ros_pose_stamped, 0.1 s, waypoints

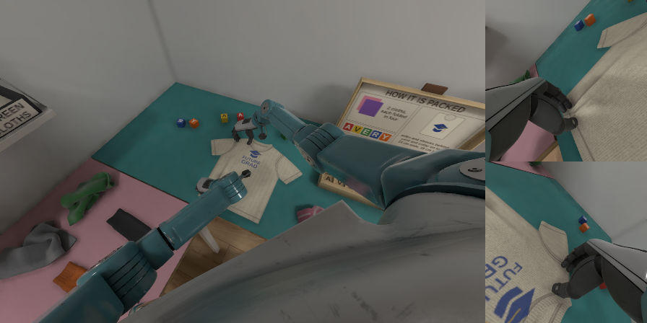R 595 -275 796, 0 0 -100, 77 64 0, 37, tips 15 21 125, 21 73 125, 4 73 125. L 408 -53 795, 0 0 -100, -82 -57 0, 21, tips 15 -30 124, 21 -65 124, 4 -67 125. Base. Head -26 56. Camera 108 -31 1426, 51 -25 -83, -44 -90 0
right_pose: {position: {x: 0.5947, y: -0.2754, z: 0.7958}, orientation: {x: -0.426, y: -0.905, z: -0.001, w: 0.002}}
right_gripper: {position: 0.0369}
right_thumb: {thumb_x: 0.0152, thumb_y: 0.0208, thumb_z: 0.1246}
right_index: {index_x: 0.0211, index_y: 0.0727, index_z: 0.1254}
right_middle: {middle_x: 0.0042, middle_y: 0.0727, middle_z: 0.1250}
left_pose: {position: {x: 0.4083, y: -0.0527, z: 0.7952}, orientation: {x: -0.885, y: 0.466, z: -0.001, w: 0.002}}
left_gripper: {position: 0.0212}
left_thumb: {thumb_x: 0.0154, thumb_y: -0.0297, thumb_z: 0.1237}
left_index: {index_x: 0.0210, index_y: -0.0652, index_z: 0.1244}
left_middle: {middle_x: 0.0043, middle_y: -0.0668, middle_z: 0.1246}
base: {forward: 0.0000, left: 0.0000, turn_left: 0.000}
head: {pan: -0.460, tilt: 0.972}

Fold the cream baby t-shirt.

right_pose: {position: {x: 0.5944, y: -0.2759, z: 0.7926}, orientation: {x: -0.428, y: -0.904, z: -0.002, w: 0.002}}
right_gripper: {position: 0.0206}
right_thumb: {thumb_x: 0.0167, thumb_y: 0.0373, thumb_z: 0.1206}
right_index: {index_x: 0.0211, index_y: 0.0627, index_z: 0.1234}
right_middle: {middle_x: 0.0042, middle_y: 0.0677, middle_z: 0.1240}
left_pose: {position: {x: 0.4083, y: -0.0522, z: 0.7929}, orientation: {x: -0.885, y: 0.466, z: 0.001, w: 0.001}}
left_gripper: {position: 0.0260}
left_thumb: {thumb_x: 0.0154, thumb_y: -0.0257, thumb_z: 0.1247}
left_index: {index_x: 0.0210, index_y: -0.0681, index_z: 0.1254}
left_middle: {middle_x: 0.0043, middle_y: -0.0683, middle_z: 0.1256}
base: {forward: 0.0003, left: 0.0004, turn_left: 0.001}
head: {pan: -0.458, tilt: 0.973}
